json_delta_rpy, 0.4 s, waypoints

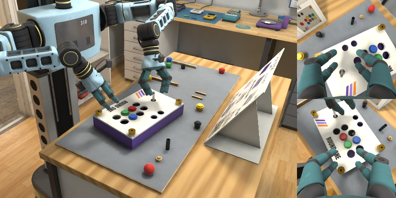R 428 -123 137, 26 48 -84, 87 -50 -1, 45, tips 18 -31 131, 19 31 131, -19 31 131, -19 -30 131. L 517 35 137, 41 -25 -88, -48 -88 3, 44, tips 19 30 131, 19 -30 131, -19 -30 131, -19 30 131. Base. Camera 1082 -743 679, -52 68 -52, 78 63 3

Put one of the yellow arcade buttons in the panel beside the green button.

{"right": {"position": {"x": -43.2, "y": 132.4, "z": -12.7}, "rotation": {"roll": 2.5, "pitch": -0.6, "yaw": 10.1}, "grip": 0.41, "thumb": {"thumb_x": 0.0, "thumb_y": -0.2, "thumb_z": 0.0}, "index": {"index_x": 0.0, "index_y": 0.3, "index_z": 0.0}, "middle": {"middle_x": 0.0, "middle_y": -0.2, "middle_z": -0.4}, "ring": {"ring_x": 0.0, "ring_y": 0.0, "ring_z": 0.1}}, "left": {"position": {"x": 7.1, "y": 171.1, "z": -0.3}, "rotation": {"roll": 1.5, "pitch": 4.9, "yaw": 15.0}, "grip": 0.41, "thumb": {"thumb_x": 0.0, "thumb_y": 0.4, "thumb_z": 0.0}, "index": {"index_x": 0.0, "index_y": 0.4, "index_z": 0.0}, "middle": {"middle_x": 0.0, "middle_y": 0.0, "middle_z": 0.1}}, "base": {"forward": 0.0, "left": -0.1, "turn_left": 0.0}}
